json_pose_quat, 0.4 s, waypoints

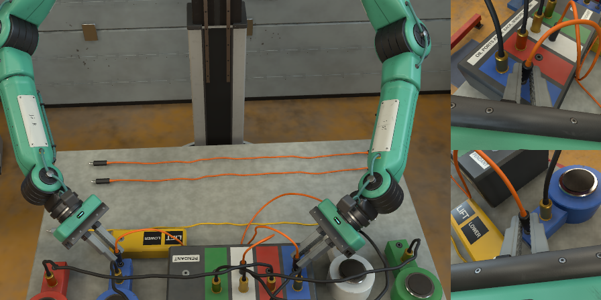R 684 -246 79, 49 69 -54, 81 -58 1, 12. L 743 136 122, 37 -77 -53, -90 -43 -1, 12. Base. Camera 1355 -41 1108, -68 3 -73, 5 100 0
{"right": {"position": [0.684, -0.246, 0.079], "rotation": [0.218, -0.778, -0.402, -0.429], "gripper": 0.012}, "left": {"position": [0.743, 0.136, 0.122], "rotation": [0.257, 0.737, -0.469, 0.413], "gripper": 0.012}, "base": [0.000, 0.000, 0.000]}

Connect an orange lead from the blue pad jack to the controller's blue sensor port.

{"right": {"position": [0.684, -0.244, 0.067], "rotation": [0.219, -0.779, -0.402, -0.429], "gripper": 0.000}, "left": {"position": [0.744, 0.134, 0.111], "rotation": [0.256, 0.738, -0.469, 0.413], "gripper": 0.000}}
